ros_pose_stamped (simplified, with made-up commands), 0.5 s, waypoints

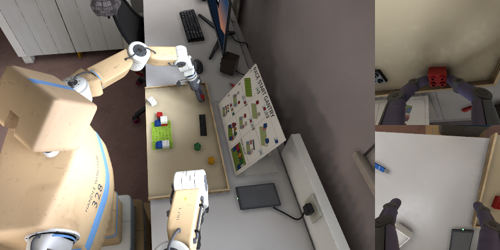R 390 -123 153, 0 0 -100, 0 100 0, 126, tips 0 -74 146, 0 74 147. L 522 557 31, 34 -5 -94, 12 99 0, 28, tips 0 23 146, 0 -22 146. Base. Camera 333 -420 1110, 7 59 -80, 99 -12 -1
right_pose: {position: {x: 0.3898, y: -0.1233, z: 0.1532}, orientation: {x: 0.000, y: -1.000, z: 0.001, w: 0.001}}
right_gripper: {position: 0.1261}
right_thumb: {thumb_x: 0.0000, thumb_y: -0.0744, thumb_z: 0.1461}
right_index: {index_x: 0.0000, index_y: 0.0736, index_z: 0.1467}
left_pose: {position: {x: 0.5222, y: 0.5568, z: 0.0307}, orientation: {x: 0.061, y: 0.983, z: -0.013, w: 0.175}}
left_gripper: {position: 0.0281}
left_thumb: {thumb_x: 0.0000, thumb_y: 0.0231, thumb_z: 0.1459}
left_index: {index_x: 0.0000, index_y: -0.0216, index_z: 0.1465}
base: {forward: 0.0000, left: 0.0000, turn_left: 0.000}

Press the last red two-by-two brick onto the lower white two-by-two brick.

right_pose: {position: {x: 0.3899, y: -0.1232, z: 0.1534}, orientation: {x: 0.000, y: -1.000, z: 0.001, w: 0.001}}
left_pose: {position: {x: 0.5104, y: 0.5432, z: 0.0507}, orientation: {x: 0.128, y: 0.976, z: -0.026, w: 0.172}}
left_gripper: {position: 0.0103}
left_thumb: {thumb_x: 0.0000, thumb_y: -0.0051, thumb_z: 0.1330}
left_index: {index_x: 0.0000, index_y: 0.0190, index_z: 0.1246}
base: {forward: 0.0006, left: -0.0006, turn_left: 0.000}
